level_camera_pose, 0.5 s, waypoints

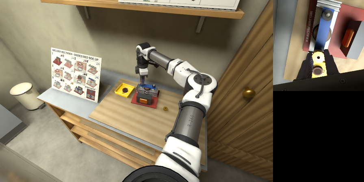R 37 500 606, 0 100 0, 15 0 -99, 25. Base. Head 23 44. Camera 1456, 0 70 72, 100 0 0
R509625402500600500515500401025 B500500500 E500500

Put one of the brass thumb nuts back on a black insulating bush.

R510626402500600500413500451000
